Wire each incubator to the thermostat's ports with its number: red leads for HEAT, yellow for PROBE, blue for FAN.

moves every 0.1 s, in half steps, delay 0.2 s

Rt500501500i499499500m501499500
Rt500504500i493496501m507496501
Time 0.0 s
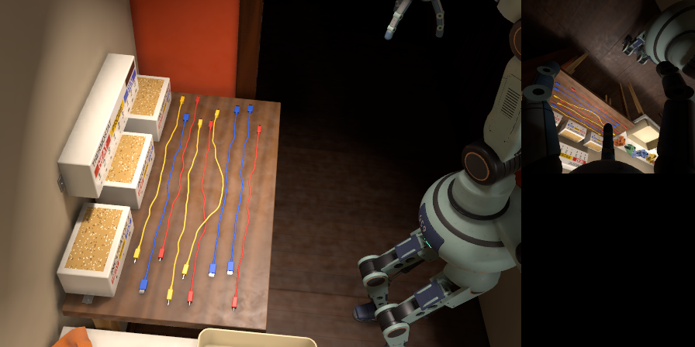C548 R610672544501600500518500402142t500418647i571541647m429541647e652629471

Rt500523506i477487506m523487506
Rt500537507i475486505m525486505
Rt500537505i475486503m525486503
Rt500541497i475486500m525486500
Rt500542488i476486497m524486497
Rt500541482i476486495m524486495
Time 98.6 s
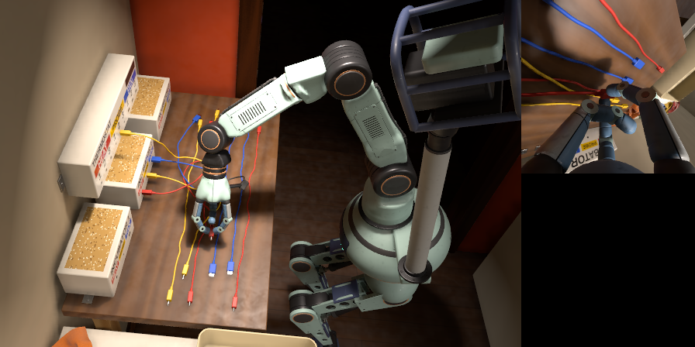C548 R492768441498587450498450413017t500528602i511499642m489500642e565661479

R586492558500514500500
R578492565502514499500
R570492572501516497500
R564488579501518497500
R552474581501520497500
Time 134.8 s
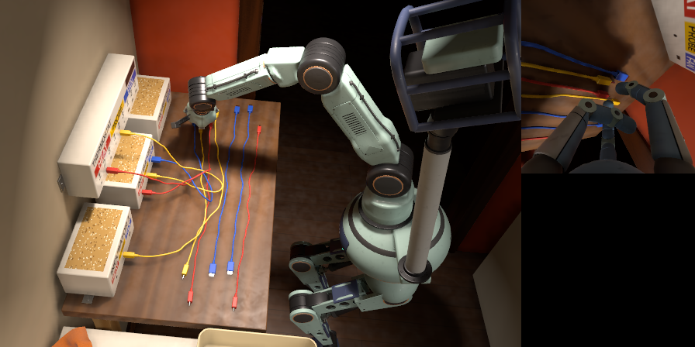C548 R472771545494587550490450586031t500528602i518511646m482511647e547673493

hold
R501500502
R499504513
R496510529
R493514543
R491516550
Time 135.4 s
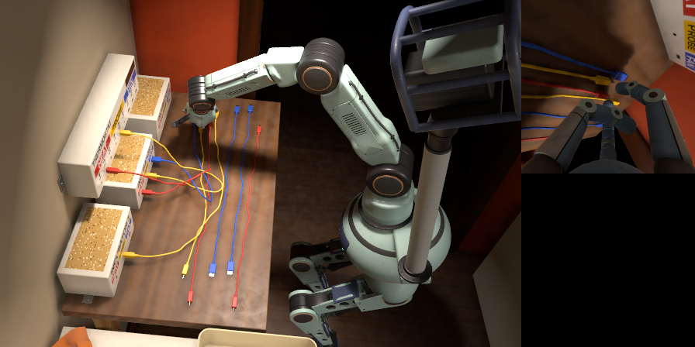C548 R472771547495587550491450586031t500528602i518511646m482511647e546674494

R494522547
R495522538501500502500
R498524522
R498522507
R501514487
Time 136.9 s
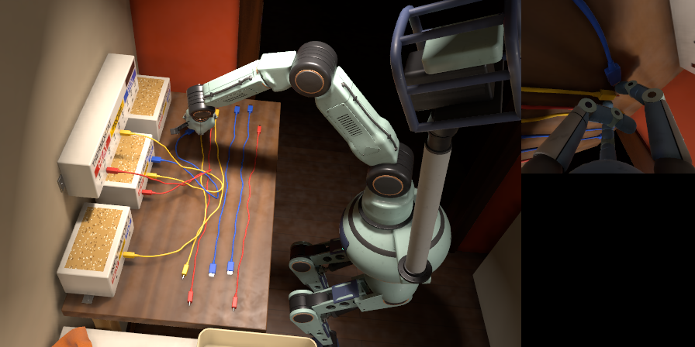C548 R471779546494586550491450586031t500528602i518509647m481510647e544676493

Ri501502500m502499499
Ri501503501m502498499
Rm502498499
Ri500501501
hold
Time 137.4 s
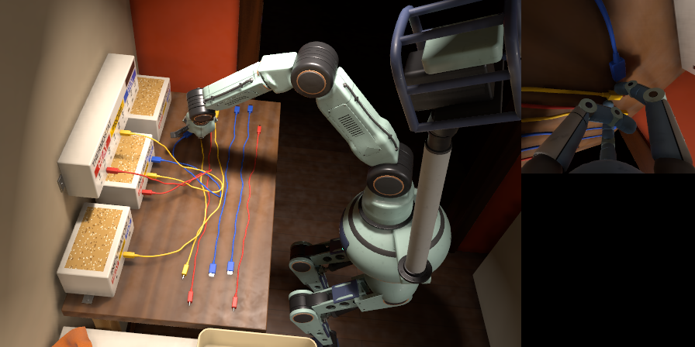C548 R471779544494587550491450586030t500528602i518510646m482510646e544676493

hold
Rm500498499
Rm500498500
Rm499499500
R501500502m498499501
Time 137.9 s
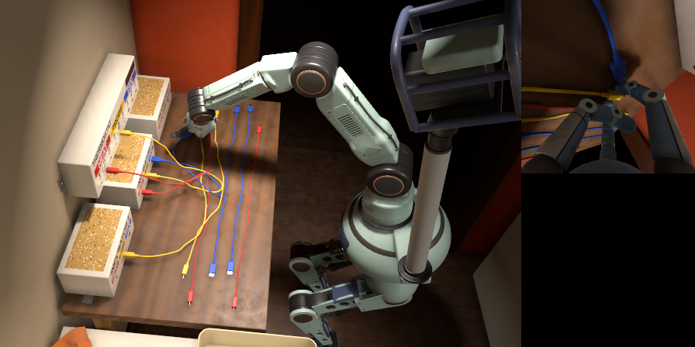C548 R471779544494587550491450586030t500528602i518510646m483510646e544676493

Rm498500501
Rm497501501
Rm497502502
Rm497502502
Rm498502502
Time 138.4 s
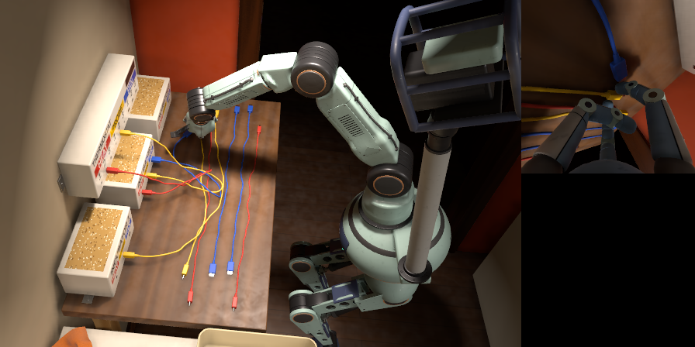C548 R471779544494587550491450586030t500528602i518510646m482510646e544676493

R498498501m499501501
Rm501500499
R500498500m502499498
hold
hold
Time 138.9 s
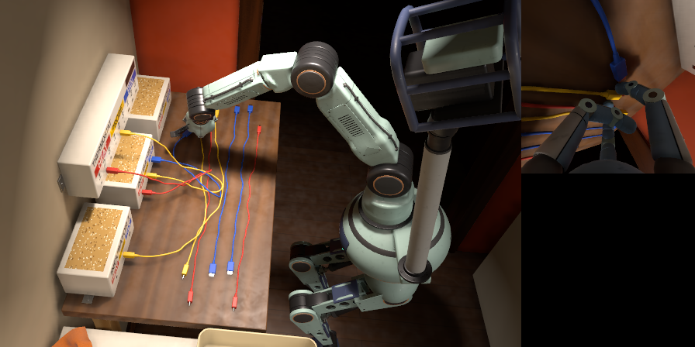C548 R471779544494587550491450586032t500528602i518510646m481512648e544676493

Rm500499500
hold
Ri486492497m513492497
Ri480488489m520488489
Ri480488488m520489488
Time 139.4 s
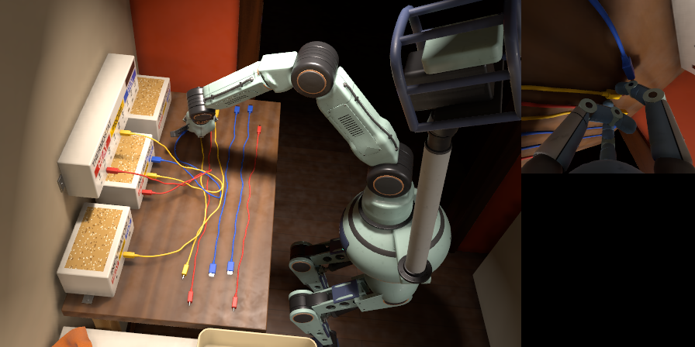C548 R471779544494587550491450586030t500528602i518510646m482510646e544676493

Ri480490486m521490486
Ri478494485m522495485
Ri476498485m524498485
Rm524499486
Rt500500499
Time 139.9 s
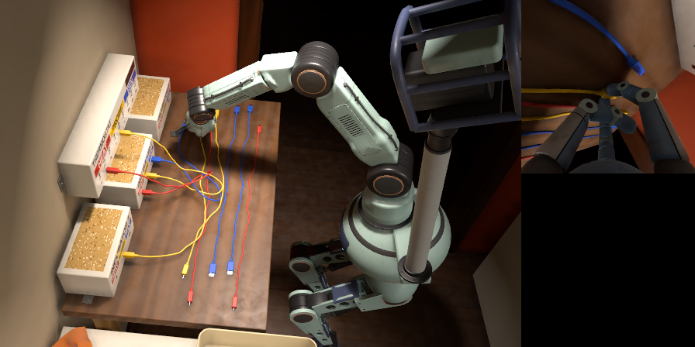C548 R471779544494587550491450586017t500528602i511500642m489500642e544675493

hold
hold
hold
hold
hold
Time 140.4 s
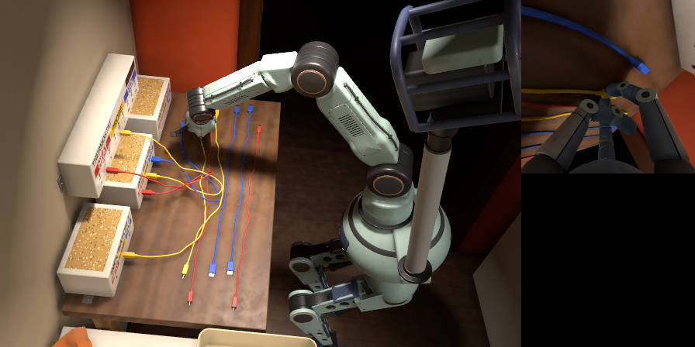C548 R471779544494587550491450586017t500528601i511500642m489500642e544675493

hold
R500486500
R502470499
R514458497
R531454493499500498500
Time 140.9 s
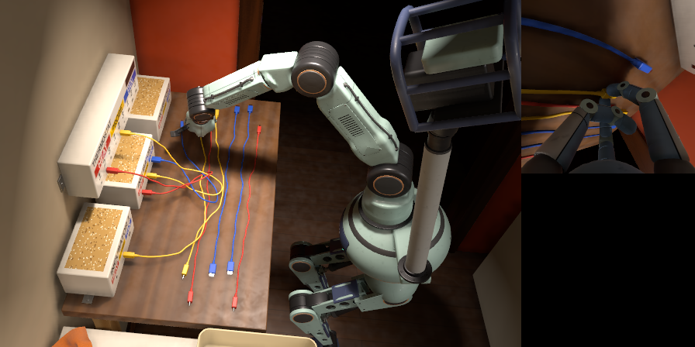C548 R471777544494587550491450586017t500528601i511500642m489500642e545674492

R560466484
R585478477
R601486473
R601488473
R598488470499502498500
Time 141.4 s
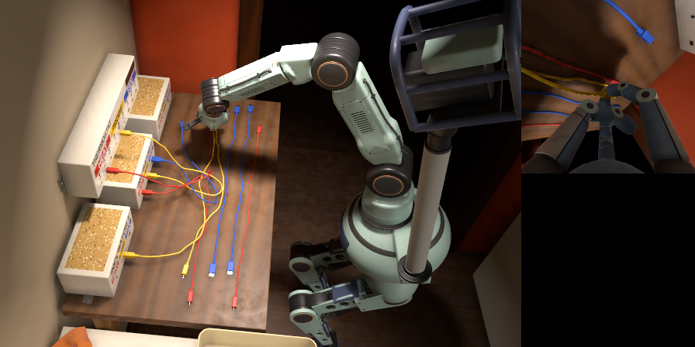C548 R486768540494587550491450586017t500528601i511500642m489500642e561663488

R597484462
R591480453499496498500
R586476444499486498500
R576474435499480498500
R569470427499476498500
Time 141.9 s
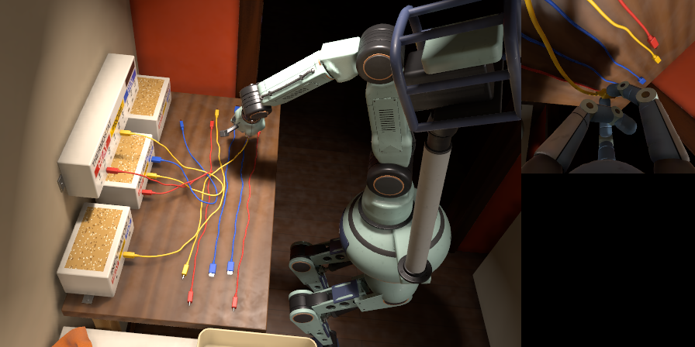C548 R513763530493587549488450586017t500528601i511500642m489500642e586653481

R556462421499472498500
R540454419499468498500
R516446423499466498500
R493438430497464499500
R468430437497464499500
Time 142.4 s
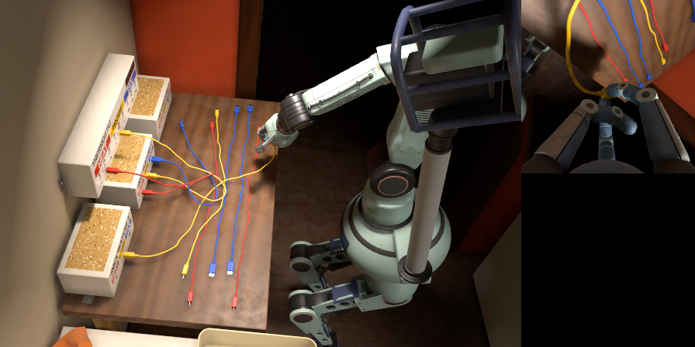C548 R528753509481586547466449579017t500528601i511500642m489500642e615652482

R450426446499464498500
R439426452499464498500
R436430455498466501500
R430436460498464501500
R421442466500462500500
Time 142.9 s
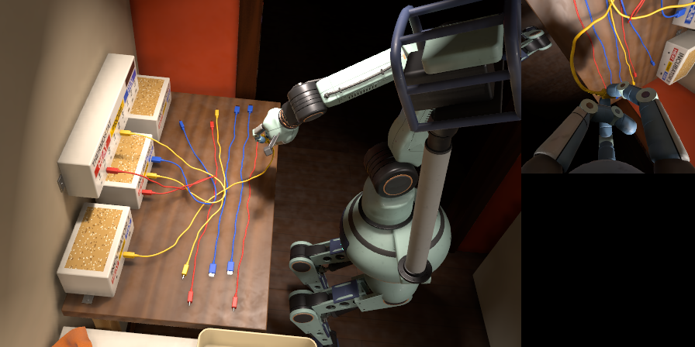C548 R517734494467587538441450564017t500528601i511500642m489500642e617652487

R413454473501464502500
R406462477499464503500
R403472485498464501500
R398480491500464500500
R395486494501464502500
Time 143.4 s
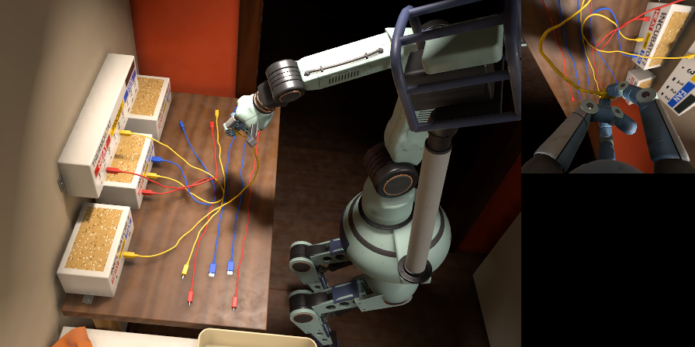C548 R493721485457587524423451541017t500528601i511500642m489500642e603651483

R396490496501466502500
R399492499501470502500
R401492503499476503500
R401492505499482503500
R402494507501486502500
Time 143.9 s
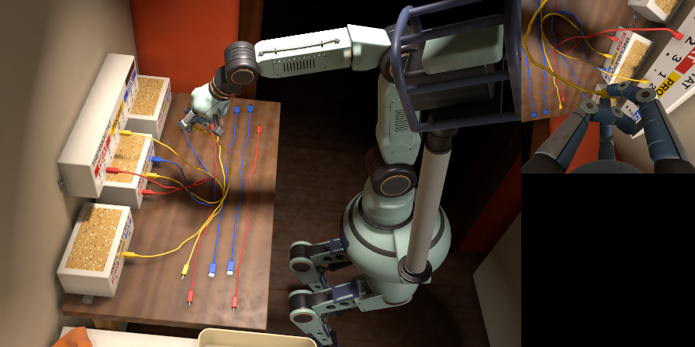C548 R465717484452587510414451516017t500528601i511500642m489501642e579655481

R405498508501488502500
R411502508499490503500
R432508506
R457512505
R479508501
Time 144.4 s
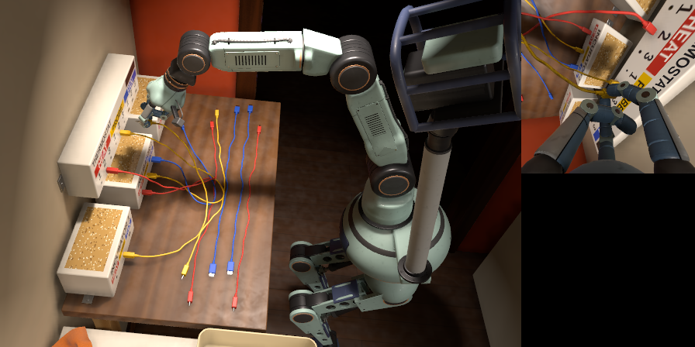C548 R440717485451587504413451507017t500528601i511500642m489501642e556665481

R494502500501500502500
hold
R502500499
hold
hold
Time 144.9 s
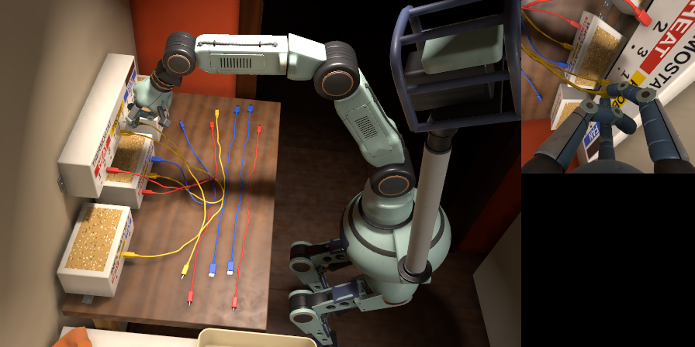C548 R436718485450587504413450507017t500528601i511500642m489501642e554667481

hold
R498512494
R494524489
R491536486
R489544483
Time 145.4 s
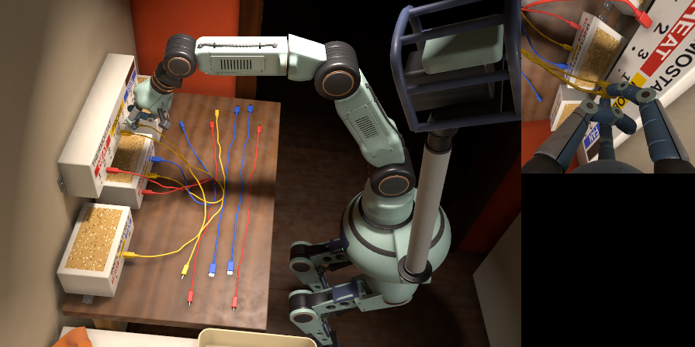C548 R435721484450587504414450507017t500528601i511500642m489501642e553667481

R490548480
R490546480
R489530489
R490516497
R492504501
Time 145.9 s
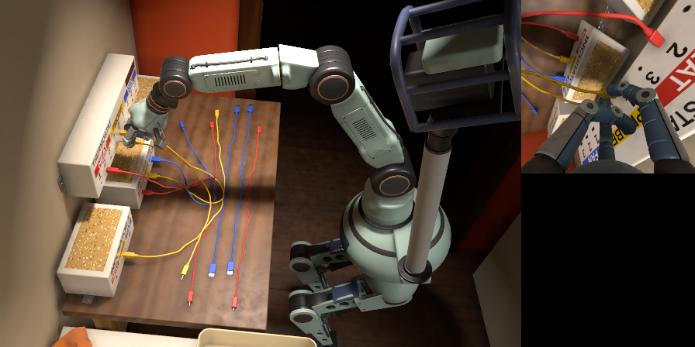C548 R432732480450587504414450506017t500528601i511500642m489501642e550669480

R494500500
R494500500
R494500500
R494500500
R494500500
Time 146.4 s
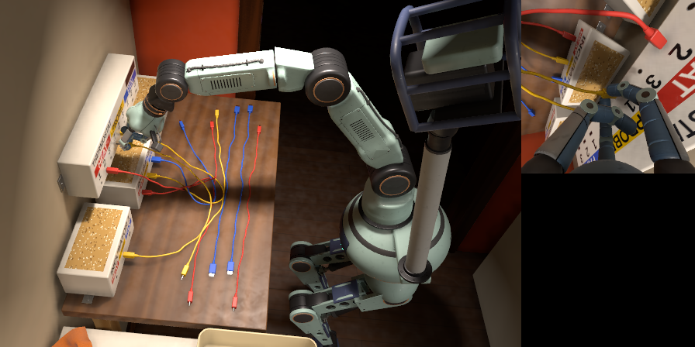C548 R430733480450587504414450507017t500528601i511500642m489501642e548671480

hold
hold
hold
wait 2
R494500502
R492500501
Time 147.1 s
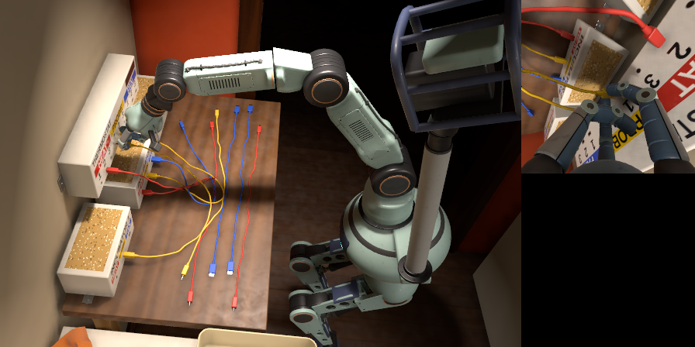C548 R430733480450587504414450507017t500528601i511499642m489500642e548671480

R490500502
R487500500
R487502500
R487502500500500500500
R487502500
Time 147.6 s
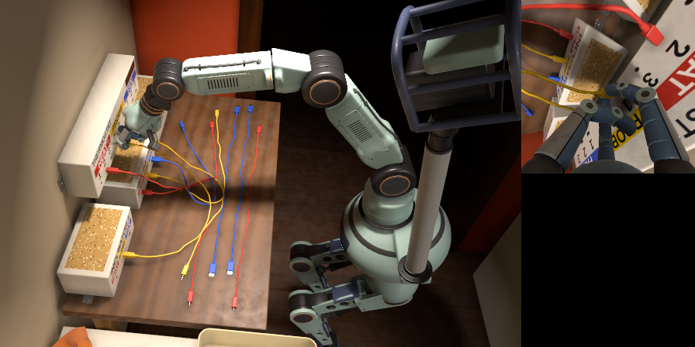C548 R429732480450587504413450507017t500528601i511498641m489499641e546673480

R484502502
R482502503
R482504503
R484504502500500500500
hold
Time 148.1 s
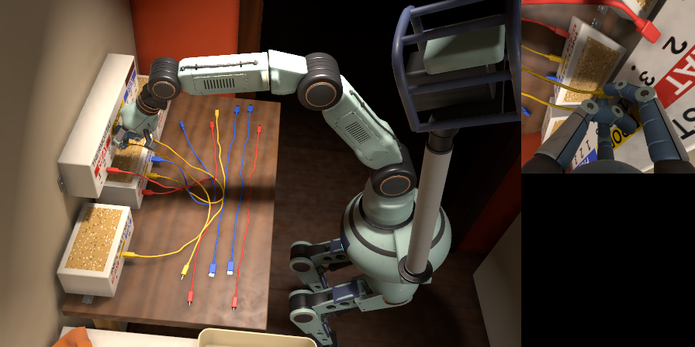C548 R427732480451587504413451507019t500528601i511494640m489495640e544675480

hold
hold
R498506501
R508506499
R506506500
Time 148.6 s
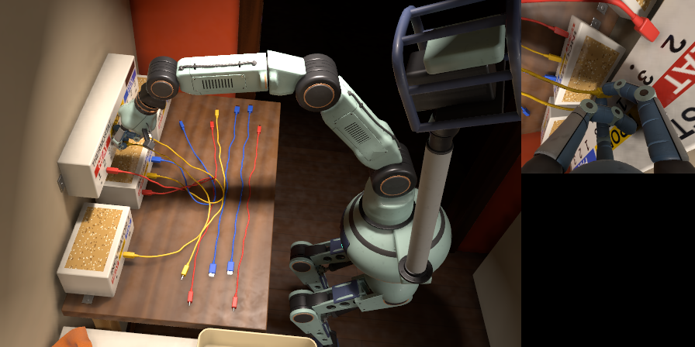C548 R427732480451587504413451507019t500528601i511494640m489495640e544674480

R502502499
hold
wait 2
Ri510506499m490506499
Rt500500501
Ri510505498m490506498
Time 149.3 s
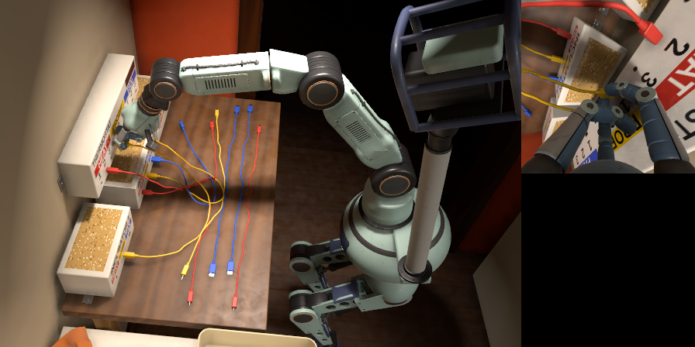C548 R428732480451587504413451507018t500528601i511497641m489498641e545673480

Ri512508502m488508502
Ri503507505m496506505
Ri498505505m502504505
Ri494503504m505502504
Ri496501502m505501502
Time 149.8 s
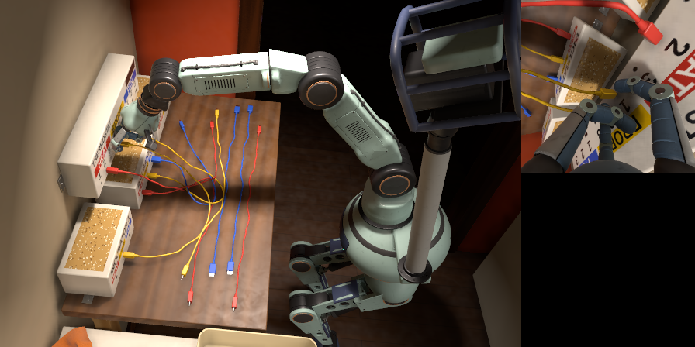C548 R428733480451587504413451507036t500528602i524508643m476509643e545673480

Ri497501502
hold
Rm501500501
hold
hold
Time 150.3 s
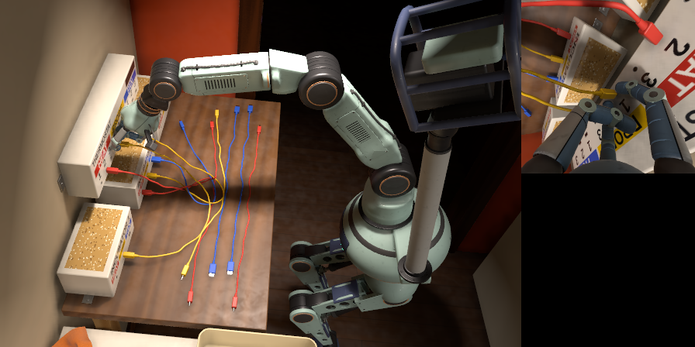C548 R428733480451587504413451507031t500528602i518510647m482510646e545673480

R506496500501500502500
R513494500502500506500
R527500498502500516500
R538506499502500523500
R535508497502500516500
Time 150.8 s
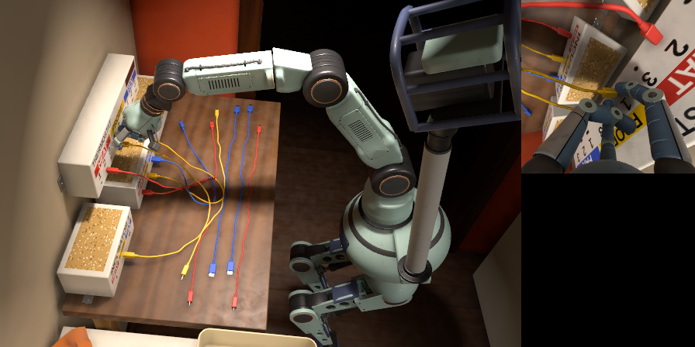C548 R430732480446584505416446506030t500528602i518510647m482510647e551669480

R520508497
R506506498
R502504499
hold
hold
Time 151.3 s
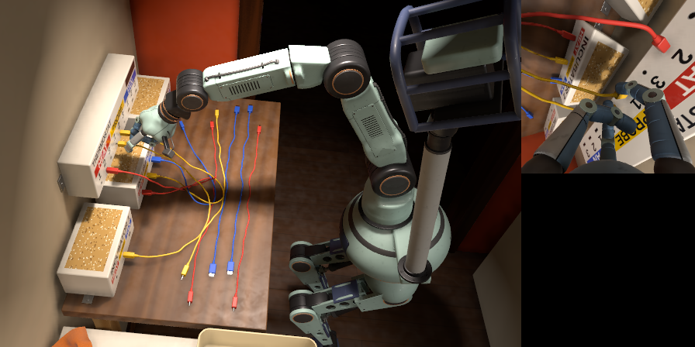C548 R435734480440580505420440506030t500528602i518510647m482510647e558664480

Ri492495500m509495500
Ri488493499m513493499
Ri488494498
Rm507496498
Ri493497498m506497497
Ri489495496m509496495
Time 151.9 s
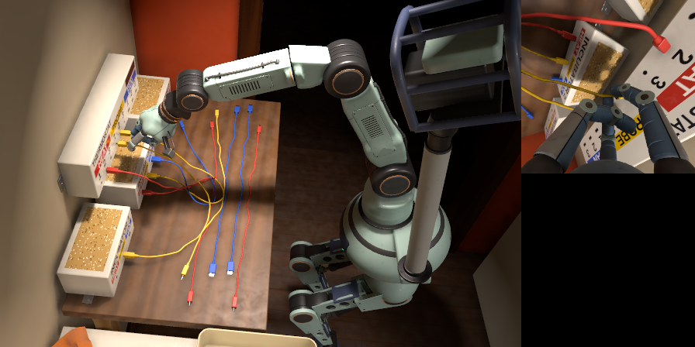C548 R435734480440580505420440506017t500528602i510505647m491505647e558664480

Ri486494494m512495493
Ri484493492m515494491
Rt500500499i483493490m518495489
Ri482494488m521495487
hold
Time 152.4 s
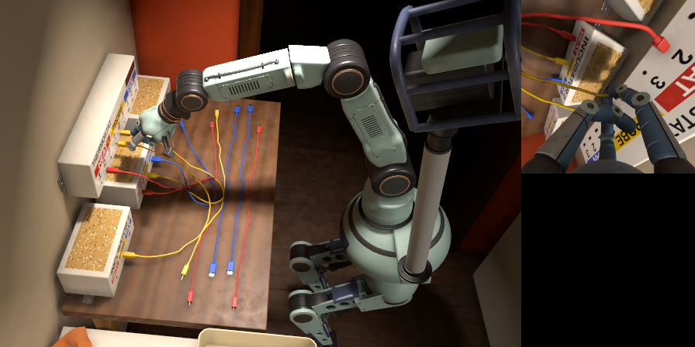C548 R435734479440580505420440506014t500528602i507503647m491503647e558664480

hold
R496500501
R488500502
R485500501t500500501i498502499m504502499
R483500500i496506500m507506500
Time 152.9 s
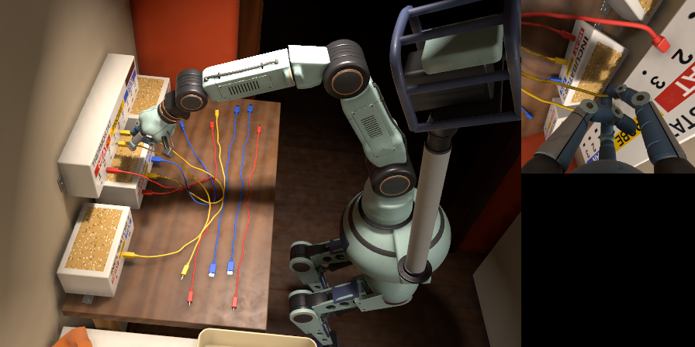C548 R435734480440580505420440506013t500528601i507501646m492501646e557665480

R481500501i494511500m510511500
R481502501i491516499m513514499
R479498501t500500499i489515499m514513498
R475500503i488514498m514513497
R471500502
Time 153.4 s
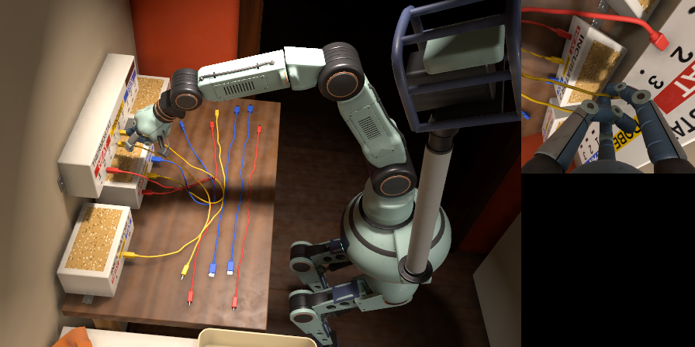C548 R433734480441580505420440506014t500528602i510500646m492500646e554667480

R471500502
Rt500500501i494505500m502506499
R475502503i490511500m504512499
Ri488515501m506518500
Ri491516502m505519502
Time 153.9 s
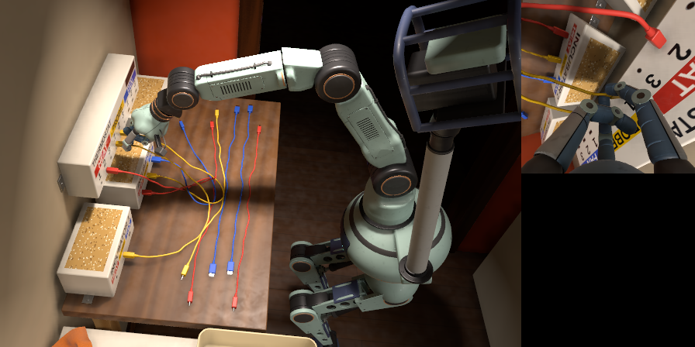C548 R430733480441580505420440506016t500528602i509495644m492495644e552668480

Ri493517503m505519503
Ri494518503m506518504
hold
R487504505
R493506503
R497506503
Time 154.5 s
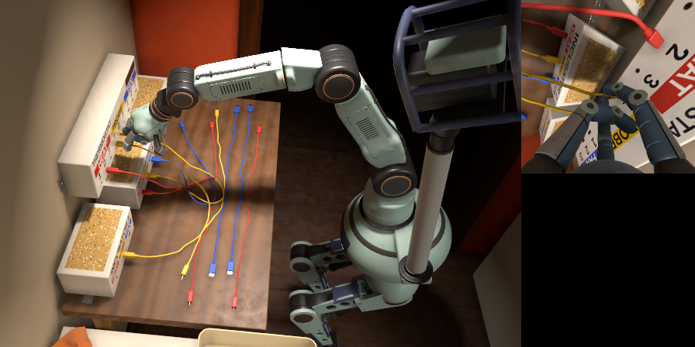C548 R431733479441580505420441506015t500528602i508496646m491497646e553668480

R499504503
hold
R493502503
Ri494501495m506500495
Ri494503495m509500494
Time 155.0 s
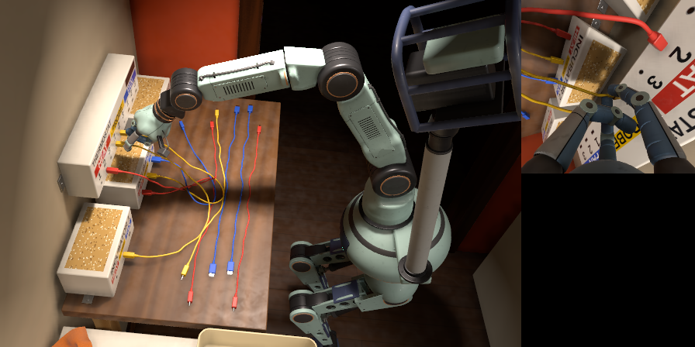C548 R433734479441580505420440506015t500528602i509503648m491504648e555666480

Ri507507499m495506499
Rt500500499i508510499m492509499
Ri509513500m493511499
Ri512515502m490511500
Rt500500501i512508504m489506503
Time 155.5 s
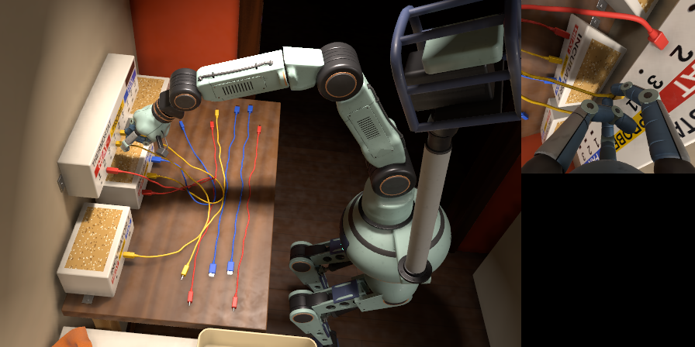C548 R431734480440580505420440506026t500528602i516510645m486509645e554667480

Ri506501502m492502503
Ri500496500m497499502
Rm500498500
hold
hold
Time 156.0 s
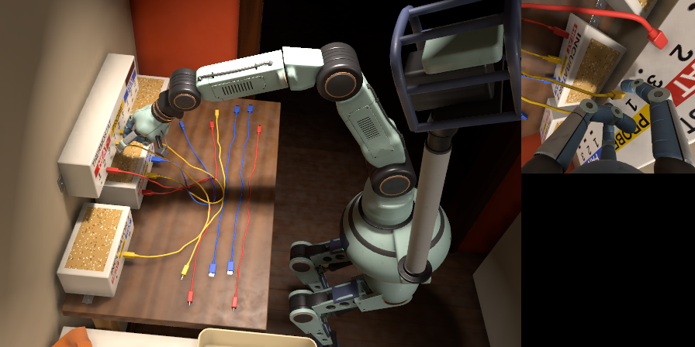C548 R431734480440580505420440506039t500529602i524514647m477514647e554667480

R508486499
R520470501500502500500
R533466520500508500500
R541474542499516498500
R546492566499524496500
R547506585500530496500
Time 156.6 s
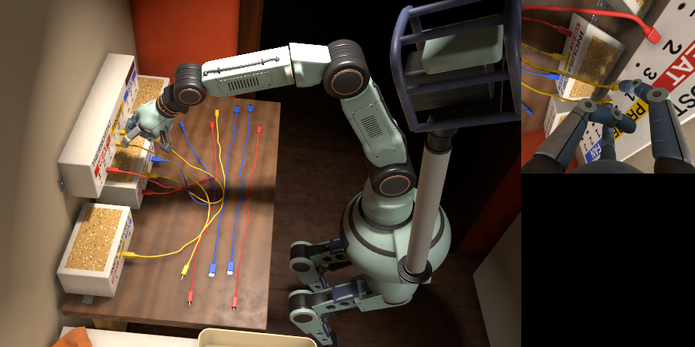C548 R436728483440580508421440509038t500528603i523514647m477513647e561663480

R548514593500534496500
R548514593499534496500
R548514595499534496500
R547514596499534496500
R546514594499534496500
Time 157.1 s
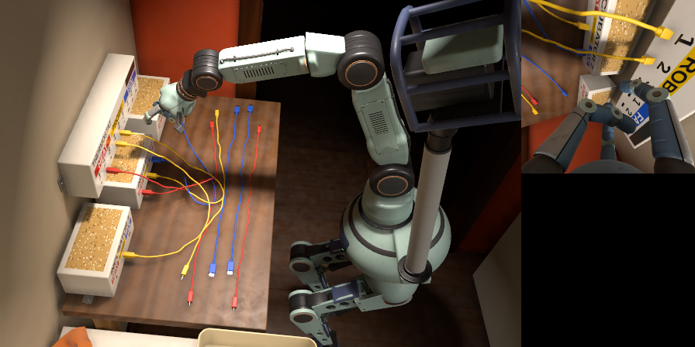C548 R450730507447582523425442532038t500529602i523514647m477513647e568659484

R546516594499534496500
R542522589499536496500
R534532585499538496500
R518550577499538496500
R502566563497538497500
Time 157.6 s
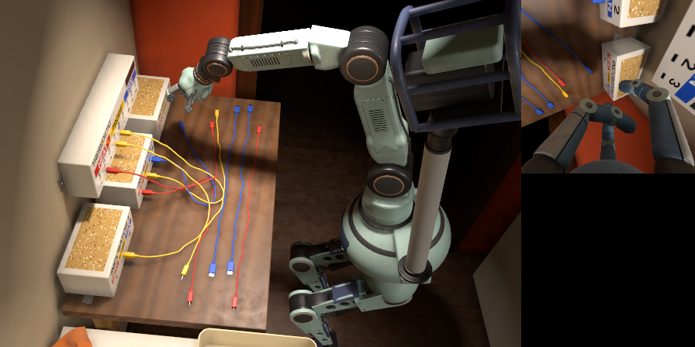C548 R462735532459584536438445556038t500528602i523514647m477513647e567660487

R485582544497536497500
R473594529499534496500
R467598521499532498500
R470592518497528499500
R483570511498516501500
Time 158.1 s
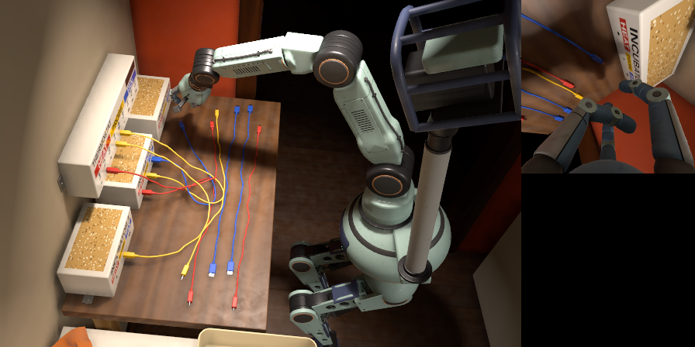C548 R460756546476586545459449576038t500528603i523514647m477513647e549671493

R495548504
R500522500
R502508499500500500500
hold
hold
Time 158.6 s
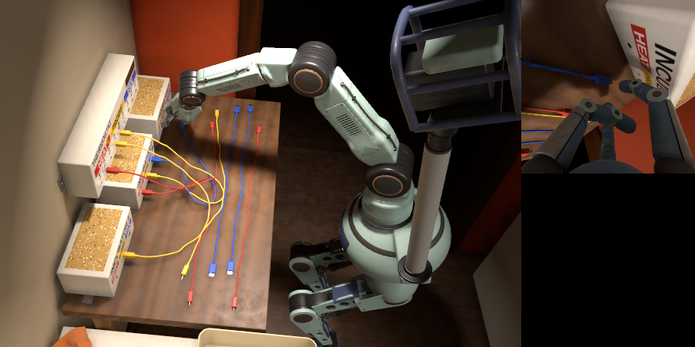C548 R457770548481586546467450580038t500529602i523514647m477513647e543677495

hold
hold
hold
R500510494500498500500
R500520487
R500524489501498502500
